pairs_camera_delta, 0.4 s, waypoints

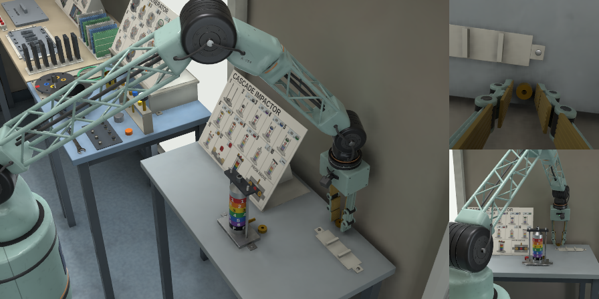R 348 208 1641, 9 76 65, -50 -53 69, 39. Camera 2047, 0 -79 -61

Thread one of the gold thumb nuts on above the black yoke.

position x=+0 y=+0 z=+0 rotation rx=-0.1 ry=+0.1 rz=-0.2 grip=-18
